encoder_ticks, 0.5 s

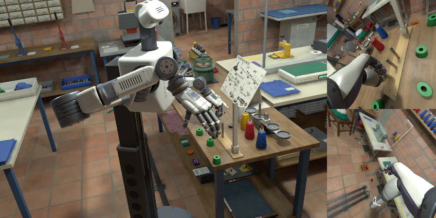R joints 65 110 -39 135 -92 79 -132, 359 -420 475, 0 -1 -100, 96 -29 0, 96, tips 15 -12 123, 21 106 124, 4 106 125, -13 107 122, -28 104 102. L joints -48 28 27 130 48 -53 -18, 278 364 100, 0 0 -100, -97 25 0, 4, tips 15 -38 124, 24 -56 126, 6 -58 125, -10 -41 57, -21 -40 52. Torso joints 830. Base. Camera 549 -1262 976, -31 84 -44, 95 30 -10
2792,3298,1609,3579,1007,2942,546,96,15,-12,123,21,106,124,4,106,125,-13,107,122,-28,104,102,1501,2365,2350,3528,2600,1442,1839,4,15,-38,124,24,-56,126,6,-58,125,-10,-41,57,-21,-40,52,830,0,0,2048

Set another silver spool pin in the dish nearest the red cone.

2792,3298,1609,3579,1007,2942,546,96,15,-12,123,21,106,124,4,106,125,-13,107,122,-28,104,102,1675,2357,2312,3567,2443,1274,2058,0,16,-49,120,22,-50,124,6,-53,123,-10,-43,56,-22,-41,51,830,0,0,2048
